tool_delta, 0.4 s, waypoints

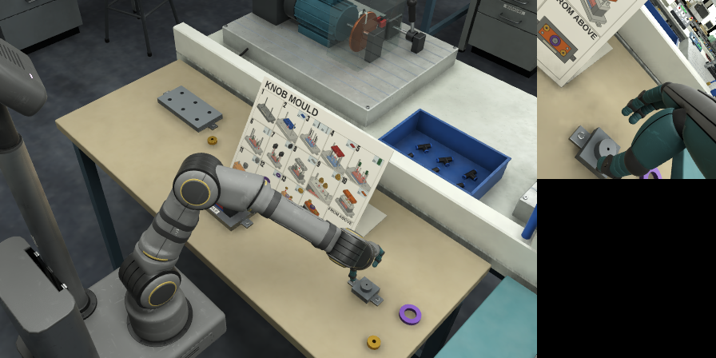R 220 1073 765, -1 100 0, 72 1 70, 55, tips 13 7 104, 18 75 106, 3 74 105. Base. Camera 1151, 0 71 70, 100 0 0

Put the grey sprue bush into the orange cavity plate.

R482505525499500500497t500500500i500498500m500499500 B500500500
